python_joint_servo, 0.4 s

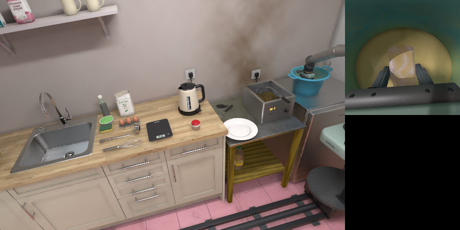R joints -2 24 0 99 0 56 -87, 550 22 906, 0 0 -100, 100 0 0, 53. Torso joints 416. Base. Camera -813 1353 1876, 81 -10 -57, -21 -97 -13
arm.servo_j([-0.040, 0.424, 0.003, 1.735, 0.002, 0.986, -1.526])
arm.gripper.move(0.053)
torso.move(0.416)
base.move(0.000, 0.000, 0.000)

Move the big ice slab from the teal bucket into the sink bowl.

arm.servo_j([-0.039, 0.414, 0.004, 1.724, 0.002, 1.007, -1.525])
arm.gripper.move(0.043)
